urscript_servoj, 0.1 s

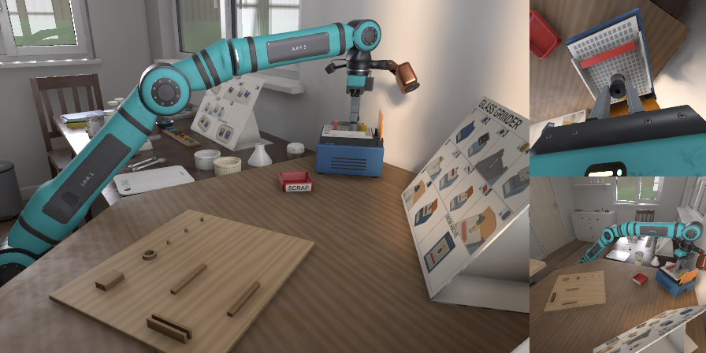R joints -29 39 43 0 98 34, 894 454 166, -1 0 -100, 10 100 0, 26. Base. Camera 884 -707 414, -21 91 -36, 98 22 0
servoj([-0.4989, 0.6791, 0.7506, 0.0000, 1.7117, 0.5989])
rq_move(194)
set_base([0.000, 0.000, 0.0000])

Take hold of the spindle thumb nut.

servoj([-0.4980, 0.6793, 0.7510, 0.0005, 1.7088, 0.6140])
rq_move(255)
set_base([0.000, 0.000, -0.0003])
